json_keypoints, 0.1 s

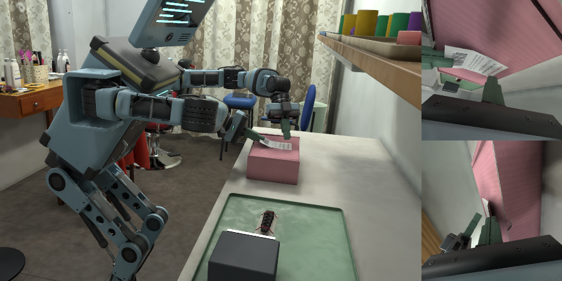R 562 2 100, 93 0 -37, -37 -1 -93, 0. L 652 17 118, 26 -60 -76, 92 39 1, 0. Base. Camera 652 -1235 484, -21 93 -31, 97 23 4
{"right": {"points": [450.3, 2.4, 144.1, 565.7, 2.4, 109.6, 558.3, 2.1, 90.7]}, "left": {"points": [621.5, 88.5, 208.8, 661.4, 20.6, 117.8, 643.0, 12.8, 117.7]}, "base": [0.0, 0.0, 0.000]}

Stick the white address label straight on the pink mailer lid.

{"right": {"points": [450.2, 2.5, 144.1, 565.9, 2.4, 110.2, 557.8, 2.2, 89.8]}, "left": {"points": [622.0, 79.1, 194.5, 662.3, 11.1, 103.6, 643.9, 3.3, 103.5]}, "base": [0.0, -0.1, 0.000]}
